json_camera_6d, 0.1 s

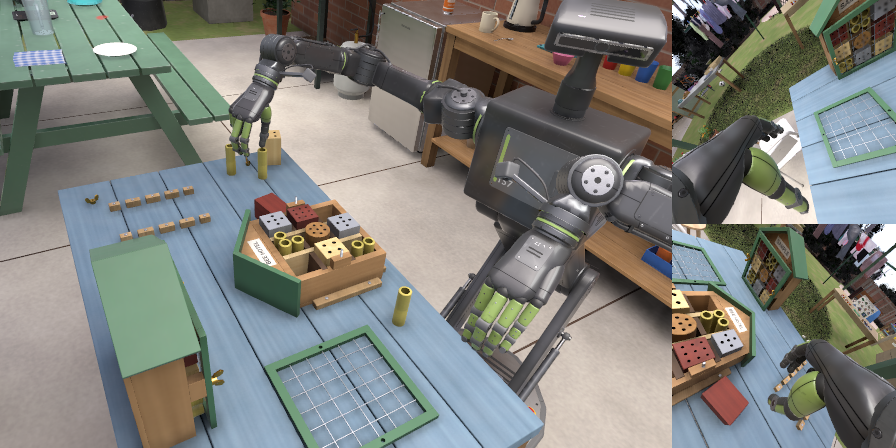R -191 -184 1145, -9 80 59, -53 46 -71, 45, tips 17 22 125, 21 81 125, 4 82 125, -10 40 66, -21 39 60. L 226 132 698, -8 80 60, 72 -37 59, 96, tips 15 12 123, 21 -106 124, 4 -106 125, -13 -107 122, -28 -104 102. Base. Camera 771, 8 -80 -60
{"right": {"position": [-0.191, -0.184, 1.145], "rotation": [0.845, 0.378, -0.378, -0.526, 0.465, -0.712], "gripper": 0.045, "thumb": [0.017, 0.022, 0.125], "index": [0.021, 0.081, 0.125], "middle": [0.004, 0.082, 0.125], "ring": [-0.010, 0.040, 0.066], "little": [-0.021, 0.039, 0.060]}, "left": {"position": [0.226, 0.132, 0.698], "rotation": [-0.689, -0.477, 0.546, 0.720, -0.371, 0.586], "gripper": 0.096, "thumb": [0.015, 0.012, 0.123], "index": [0.021, -0.106, 0.124], "middle": [0.004, -0.106, 0.125], "ring": [-0.013, -0.107, 0.122], "little": [-0.028, -0.104, 0.102]}, "base": [0.000, 0.000, 0.000]}

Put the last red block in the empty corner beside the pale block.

{"right": {"position": [-0.189, -0.184, 1.145], "rotation": [0.835, 0.400, -0.378, -0.540, 0.461, -0.704], "gripper": 0.053, "thumb": [0.015, 0.009, 0.125], "index": [0.023, 0.085, 0.125], "middle": [0.006, 0.085, 0.125], "ring": [-0.010, 0.040, 0.066], "little": [-0.022, 0.039, 0.059]}, "left": {"position": [0.226, 0.132, 0.697], "rotation": [-0.689, -0.477, 0.545, 0.720, -0.371, 0.586], "gripper": 0.096, "thumb": [0.015, 0.012, 0.123], "index": [0.021, -0.106, 0.124], "middle": [0.004, -0.106, 0.125], "ring": [-0.013, -0.107, 0.122], "little": [-0.028, -0.104, 0.102]}, "base": [0.000, 0.000, 0.000]}
